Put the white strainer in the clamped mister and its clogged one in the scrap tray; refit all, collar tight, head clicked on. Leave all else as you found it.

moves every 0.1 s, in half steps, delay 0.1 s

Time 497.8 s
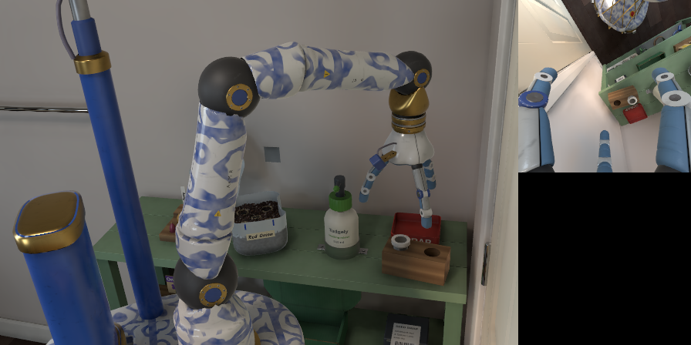C526 R556640489500600500479500598142t500418647i571541647m429541647e481567459

hold
B500500503
B502499509
B504499518
B506498528
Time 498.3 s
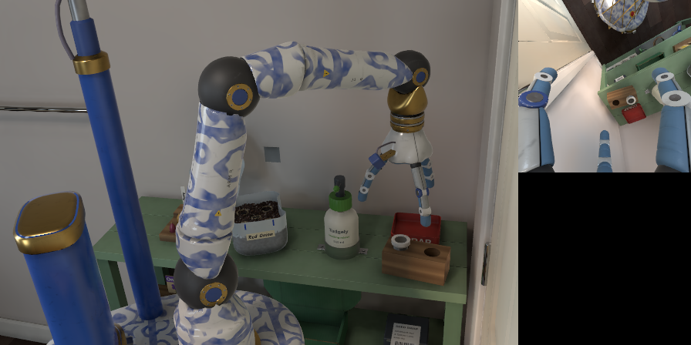C526 R555640491500600500477500597142t500418647i571541647m429541647e481567459

B507498537
B509497546
B511497553
B512496560
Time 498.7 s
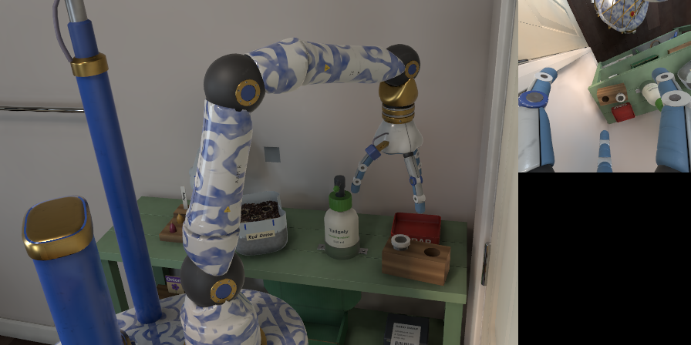C526 R553640504500600500466500594142t500418647i571541647m429541647e483567463

B513496566
B514495572
B516495576
B516495579
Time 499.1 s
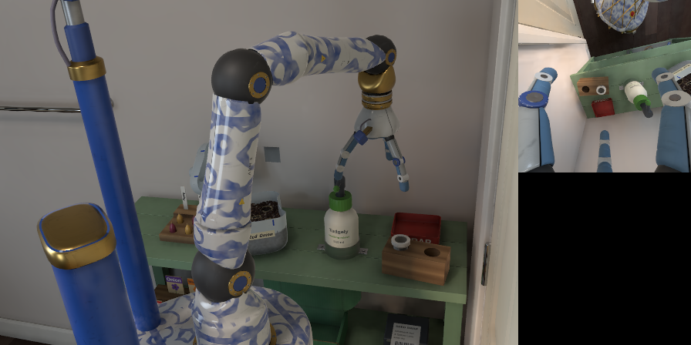C526 R545640526500600500445500584142t500418647i571541647m429541647e486567471

B517496582
B517496583
B517495583
B516495581
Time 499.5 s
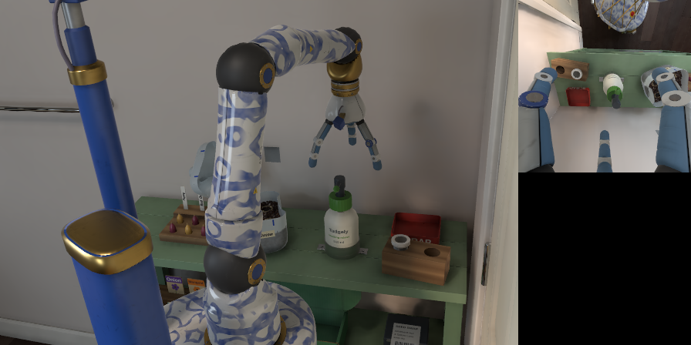C526 R532640546500600500429500570142t500418647i571541647m429541647e487567478

B516495579
B516496577
B515496572
B513496566
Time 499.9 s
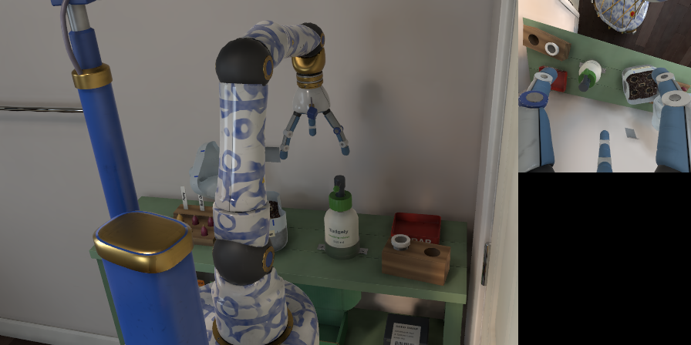C526 R515640563500600500414500552142t500418647i571541647m429541647e486567487

B512496561
B511497554
B509497546
B507497537
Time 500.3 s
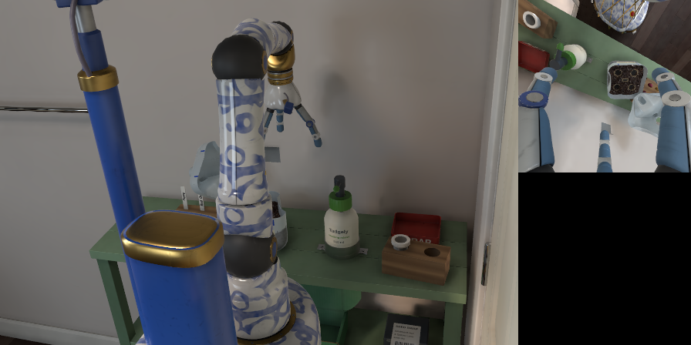C526 R499640573500600500407500536142t500418647i571541647m429541647e484567493

B506498528
B504499519
B502500510
hold
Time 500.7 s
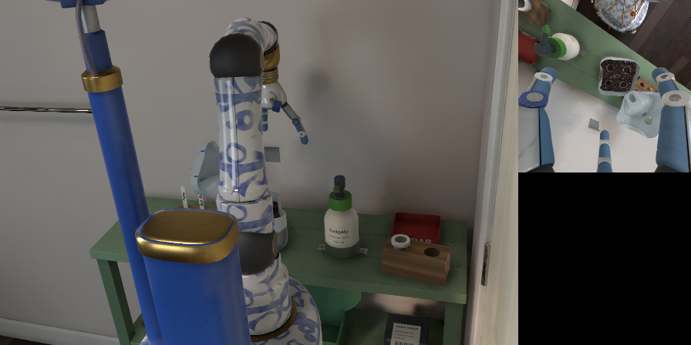C526 R492640576500600500404500529142t500418647i571541647m429541647e482567496

hold
hold
hold
R507482498500506500500t500503500i497499500m503498500
R517468497500514500500t500509500i493496500m507496500
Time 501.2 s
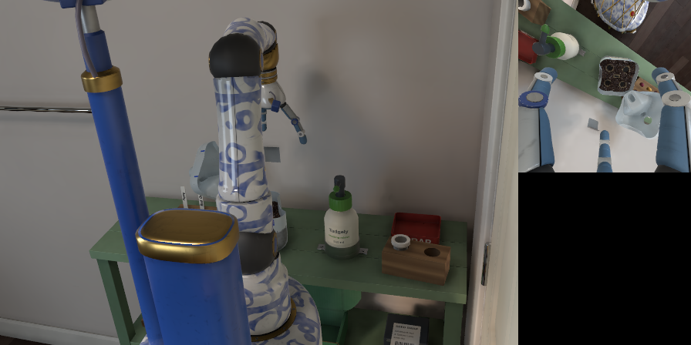C526 R492640576500600500404500529142t500418647i571541647m429541647e482567496

R544476491500524500500t500512500i490494500m510494500
R572494487500530500500t500510500i491494500m509495500
R591516484500532500500t500507500i491495500m509495500
R597532481500530500500t500506500i491495500m509495500
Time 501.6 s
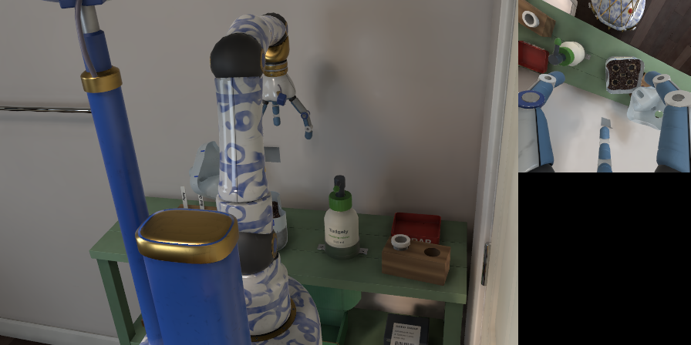C526 R500636575500600500410500543124t500430647i560535647m440535647e483567495

R597540481500528500500t500505500i491495500m509495500
R596544482501528499500t500506500i491495500m509495500
R584554485500530497500t500507500i491495500m509495500
R569562487499528499500t500508500i491495500m509494500
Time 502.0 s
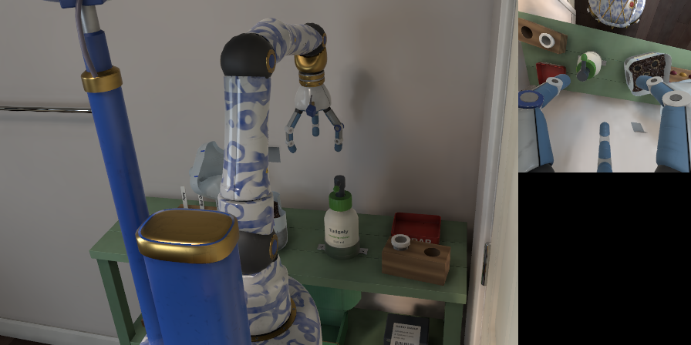C526 R521644571499600500421499562103t500438647i550529647m450529647e488568497

R542556493500522500500t500508500i490494500m510494500
R520542496501516499500t500508500i490494500m510494500
R504524498t500508500i490494500m510494500
Rt500508500i491495500m509495500
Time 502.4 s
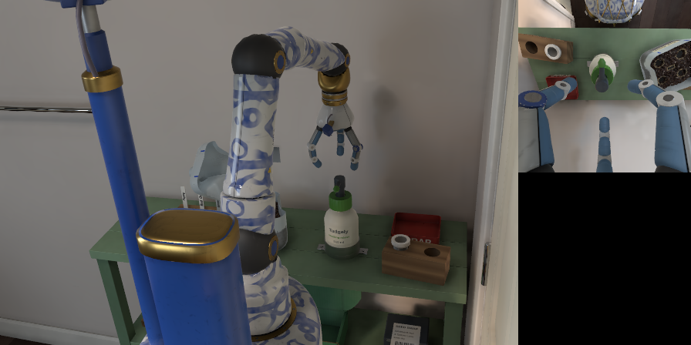C526 R531656569499600500433500574078t500448647i539522647m461522647e491569502

R500500500t500510500i495497500m505497500
Rt500512499i496498499m504498499
Rt500502499i497498499m503498499
Rt500510498i485491495m516491495
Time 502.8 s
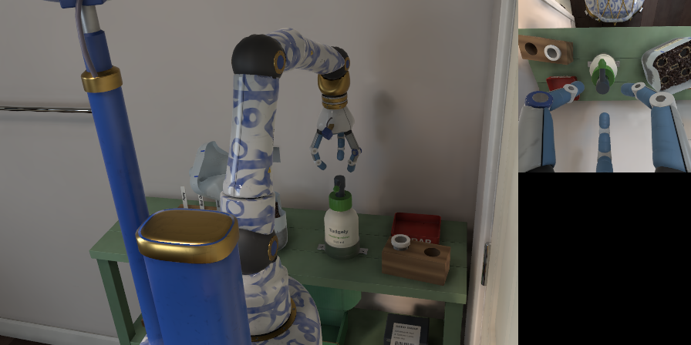C526 R531657569500600500434500575058t500460647i531518647m469517647e491569502

R500502500t500503500i499500500m501500500
R500516500t500504501i503502501m497502501
R503532500
R503544500
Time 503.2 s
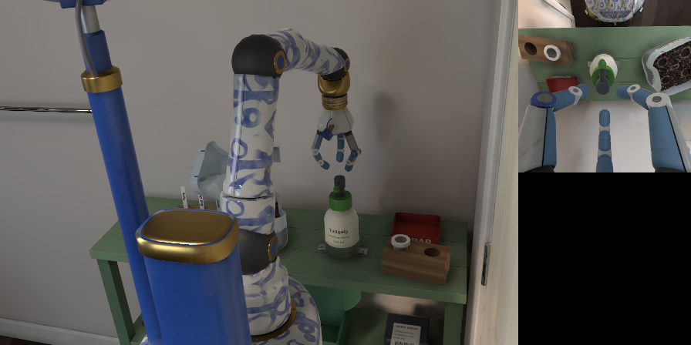C526 R531658569500600500434500575047t500465646i526515646m474515646e492570502

R503550500
R503546500
R503534500
R501518499
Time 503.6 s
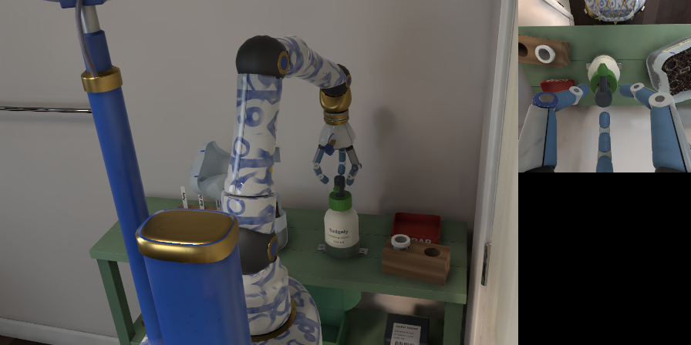C526 R532668569500600500434500575052t500466647i529517647m471517647e493571506

hold
R500500500
hold
Rt500504500i498499500m502499500
Rt500509500i493496500m507496500
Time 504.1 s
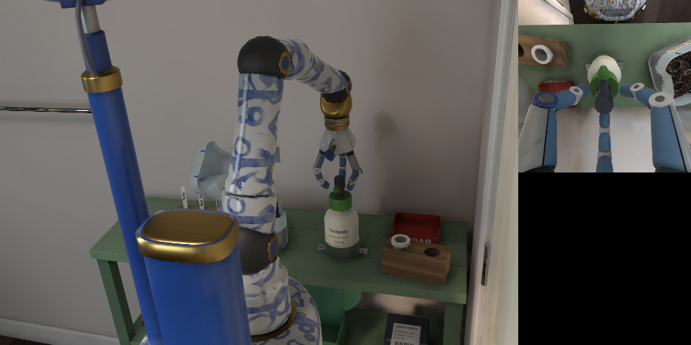C526 R532670569500600500434500575052t500466647i529517647m471517647e494572506

Rt500513500i490494500m510494500
Rt500513500i490494500m510494500
Rt500506500i490494500m510494500
Rt500504500i496497500m505497500
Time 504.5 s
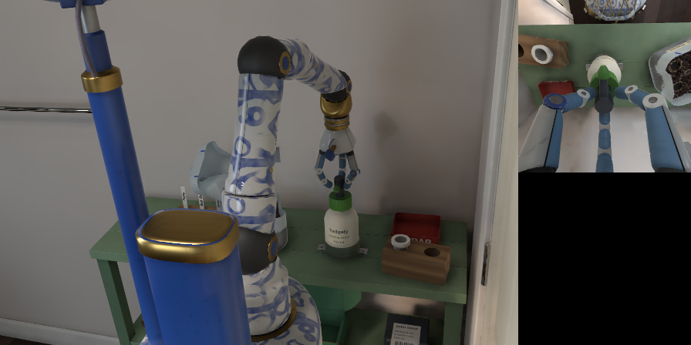C526 R532670569500600500434500575030t500478647i521512647m480512647e494572506

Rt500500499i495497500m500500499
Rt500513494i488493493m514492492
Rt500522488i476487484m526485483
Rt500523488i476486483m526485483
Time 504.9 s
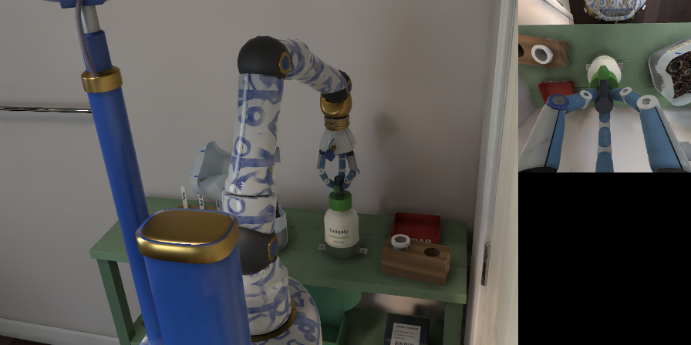C526 R532671569500600500434500575022t500481646i515509646m483510646e494572506

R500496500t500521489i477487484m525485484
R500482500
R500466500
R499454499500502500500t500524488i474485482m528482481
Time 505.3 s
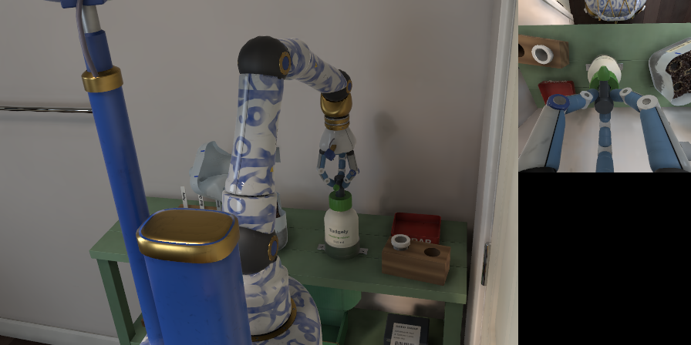C526 R532670569500600500434500575021t500482646i515509646m483510646e494572506

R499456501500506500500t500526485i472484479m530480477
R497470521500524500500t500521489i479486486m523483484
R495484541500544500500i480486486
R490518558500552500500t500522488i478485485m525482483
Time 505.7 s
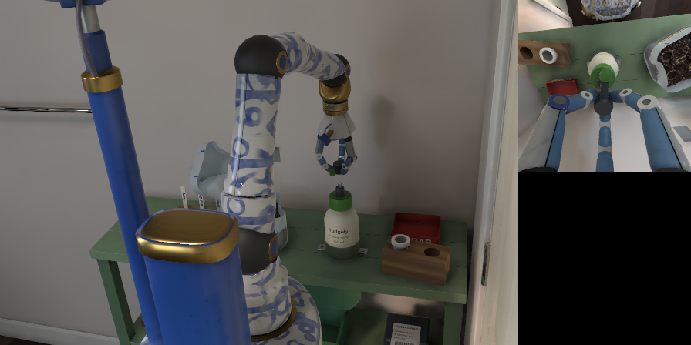C526 R532661572500600500443500582020t500482646i513509645m484510646e492571505

R489552571500550500500t500525486i475484481m528481479
R487568576500546500500t500527484i473482478m531479476
R487572573501544501500t500528483i471481477m532478474
R487574570501544501500
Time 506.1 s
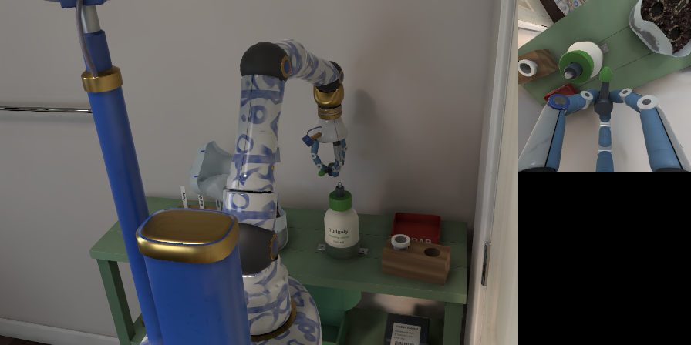C526 R529672587500600499477501597020t500482646i513509645m484510646e494577518

R489576568503544500500i472481478
R491582563501546499500
R492588553501546499500
R493594540503546500500
